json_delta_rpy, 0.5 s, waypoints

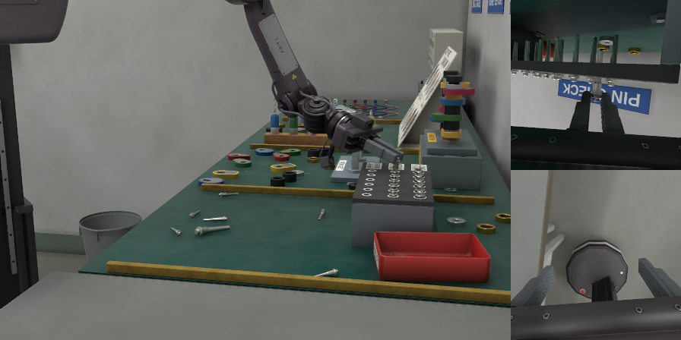R 404 -215 1004, 0 0 -100, -41 -91 0, 110. L 381 703 1027, 92 24 -32, -26 97 -1, 13. Base. Camera 1348 -226 1311, -83 51 -23, 53 85 -1

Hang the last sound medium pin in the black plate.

{"right": {"position": {"x": 0.1, "y": 0.6, "z": 0.0}}, "left": {"position": {"x": -2.0, "y": -0.6, "z": -16.9}, "rotation": {"roll": 0.3, "pitch": 0.0, "yaw": 0.1}, "grip": 0.26}, "base": {"forward": 0.0, "left": 0.1, "turn_left": 0.0}}
